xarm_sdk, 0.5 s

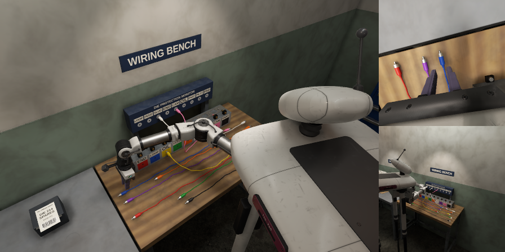R 520 568 926, -7 15 -99, 93 36 -1, 24. Base. Camera -212 439 1872, 73 -19 -65, -26 -97 -1
arm.set_servo_cartesian([519.9, 567.7, 926.0, -179.6, -9.6, 111.2])
arm.set_gripper_position(189)
base.move(0.0, 0.0, 0.0)

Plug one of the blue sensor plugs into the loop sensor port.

arm.set_servo_cartesian([520.6, 569.2, 922.6, -179.9, -9.9, 110.9])
